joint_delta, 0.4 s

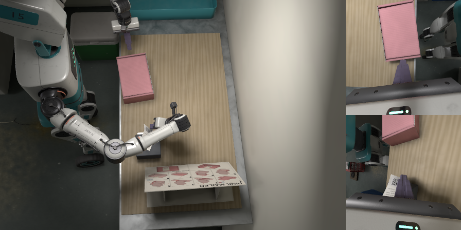R joints 88 49 -93 67 -63 104 -55, 443 -305 106, -45 30 -84, 85 -16 -51, 0. L joints 107 49 -103 116 -74 73 -25, 400 136 150, 0 -24 -97, -100 0 0, 0. Torso joints 397. Base. Camera 381 -797 1616, 11 33 -94, 98 -20 4

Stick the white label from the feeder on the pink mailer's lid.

R524507508508499525510501 B500500500
